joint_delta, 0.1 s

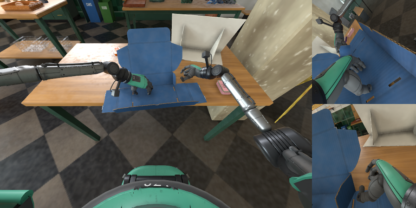R joints 43 32 -28 77 69 -47 36, 654 -149 844, 6 78 -62, 98 -15 -9, 28, tips 16 17 107, 16 77 108, 6 43 74, -10 40 66, -22 39 59. L joints 96 44 -108 93 110 -33 -55, 539 75 819, 24 -1 -97, -7 100 -3, 53, tips 14 -12 124, 21 -81 126, 4 -79 125, -12 -80 121, -28 -82 109. Torso joints 223. Base. Head 0 46. Camera 142 -1 1263, 58 0 -81, 0 -100 0

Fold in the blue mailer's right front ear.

R503497499494503500492499t500500500i500500499m500500500r500500500l500500500 L497495493492494497501499t502502500i501507500m500500500r499500500l500500501 B500500500
